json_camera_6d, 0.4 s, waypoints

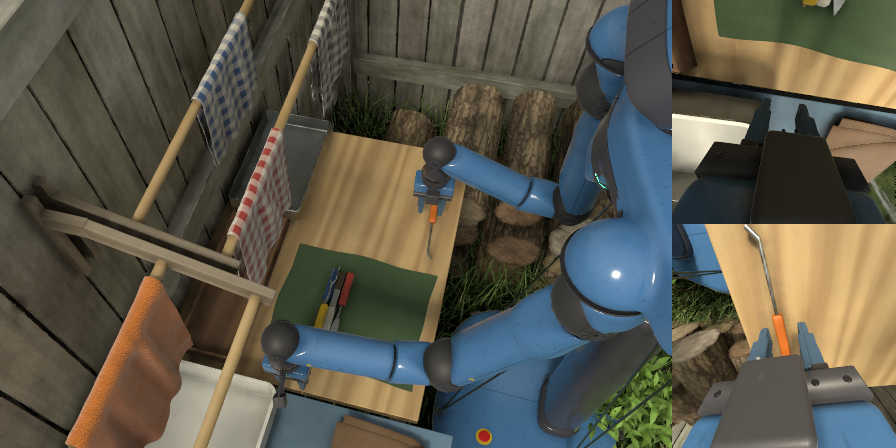R 244 -42 1629, 4 53 84, -98 -14 14, 39. L -93 338 1383, 5 53 85, 96 21 -19, 37. Base. Camera 1423, -5 -53 -85
{"right": {"position": [0.244, -0.042, 1.629], "rotation": [-0.195, 0.833, -0.518, -0.980, -0.144, 0.138], "gripper": 0.039}, "left": {"position": [-0.093, 0.338, 1.383], "rotation": [0.280, -0.822, 0.497, 0.959, 0.213, -0.188], "gripper": 0.037}, "base": [0.000, 0.000, 0.000]}

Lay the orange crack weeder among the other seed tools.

{"right": {"position": [0.253, -0.043, 1.642], "rotation": [-0.195, 0.835, -0.514, -0.980, -0.143, 0.140], "gripper": 0.042}, "left": {"position": [-0.094, 0.339, 1.384], "rotation": [0.280, -0.821, 0.497, 0.959, 0.213, -0.188], "gripper": 0.037}, "base": [0.000, 0.000, 0.000]}
